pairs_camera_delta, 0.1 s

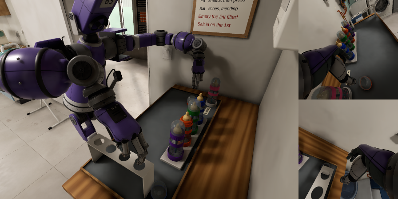R -51 131 421, 3 85 53, 74 34 -58, 64, tips 15 7 124, 24 86 125, 6 86 126, -10 40 66. L 268 -97 944, 2 85 52, 15 -52 84, 70, tips 15 -4 124, 23 -90 125, 6 -90 125, -10 -41 66. Base. Camera 1477, -2 -85 -53

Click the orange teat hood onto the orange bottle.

R: position x=+0 y=+1 z=+0 rotation rx=+0.0 ry=+0.0 rz=+0.1 grip=+1 thumb thumb_x=+0 thumb_y=-1 thumb_z=+0 index index_x=+0 index_y=+0 index_z=+0 middle middle_x=+0 middle_y=+0 middle_z=+0 ring ring_x=+0 ring_y=+0 ring_z=+0 | L: position x=+8 y=+32 z=+47 rotation rx=+0.4 ry=+1.2 rz=+0.3 thumb thumb_x=+0 thumb_y=+0 thumb_z=+0 index index_x=+0 index_y=+0 index_z=+0 middle middle_x=+0 middle_y=+0 middle_z=+0 ring ring_x=+0 ring_y=+0 ring_z=-1 | base forward=+0 left=+0 turn_left=+0.0
